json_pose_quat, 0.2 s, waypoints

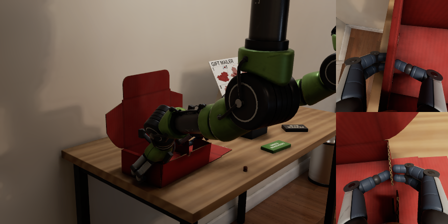R 552 -108 41, 71 4 -71, 5 -100 0, 3, tips 0 -11 128, 12 9 130, -12 10 131. L 501 129 13, 49 17 -86, 12 -99 -12, 3, tips 0 11 124, 12 -9 129, -12 -9 130. Base. Camera -264 811 501, 67 -69 -27, -72 -70 1
{"right": {"position": [0.552, -0.108, 0.041], "rotation": [0.010, -0.923, -0.023, -0.383], "gripper": 0.003, "thumb": [0.000, -0.011, 0.128], "index": [0.012, 0.009, 0.130], "middle": [-0.012, 0.010, 0.131]}, "left": {"position": [0.501, 0.129, 0.013], "rotation": [0.074, -0.962, -0.043, -0.258], "gripper": 0.003, "thumb": [0.000, 0.011, 0.124], "index": [0.012, -0.009, 0.129], "middle": [-0.012, -0.009, 0.130]}, "base": [0.000, 0.000, 0.000]}

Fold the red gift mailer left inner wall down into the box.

{"right": {"position": [0.551, -0.108, 0.058], "rotation": [0.019, -0.935, -0.029, -0.354], "gripper": 0.024, "thumb": [0.000, -0.023, 0.129], "index": [0.012, 0.021, 0.131], "middle": [-0.012, 0.022, 0.131]}, "left": {"position": [0.501, 0.129, 0.010], "rotation": [0.027, -0.949, -0.028, -0.314], "gripper": 0.000, "thumb": [0.000, 0.005, 0.122], "index": [0.012, 0.000, 0.126], "middle": [-0.012, 0.000, 0.125]}}
